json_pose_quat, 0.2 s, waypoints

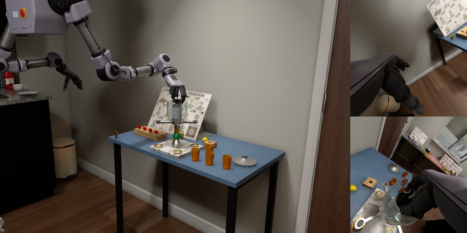R 493 -433 272, 0 0 -100, -12 -99 0, 39, tips 15 19 124, 23 74 125, 5 74 125, -12 42 60, -27 39 55. L 346 344 269, 0 0 -100, -100 0 0, 96, tips 15 12 123, 26 -105 124, 5 -106 125, -16 -106 122, -40 -102 103. Base. Camera -673 -1414 562, 74 63 -24, 65 -76 1
{"right": {"position": [0.493, -0.433, 0.272], "rotation": [0.000, -0.998, 0.062, 0.002], "gripper": 0.039, "thumb": [0.015, 0.019, 0.124], "index": [0.023, 0.074, 0.125], "middle": [0.005, 0.074, 0.125], "ring": [-0.012, 0.042, 0.060], "little": [-0.027, 0.039, 0.055]}, "left": {"position": [0.346, 0.344, 0.269], "rotation": [0.000, -0.707, 0.707, 0.000], "gripper": 0.096, "thumb": [0.015, 0.012, 0.123], "index": [0.026, -0.105, 0.124], "middle": [0.005, -0.106, 0.125], "ring": [-0.016, -0.106, 0.122], "little": [-0.040, -0.102, 0.103]}, "base": [0.000, 0.000, 0.000]}

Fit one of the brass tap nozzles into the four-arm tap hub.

{"right": {"position": [0.495, -0.434, 0.286], "rotation": [0.001, -0.998, 0.058, 0.001], "thumb": [0.015, 0.020, 0.125], "middle": [0.005, 0.075, 0.125], "ring": [-0.012, 0.041, 0.065], "little": [-0.027, 0.038, 0.058]}, "left": {"position": [0.346, 0.344, 0.270]}}
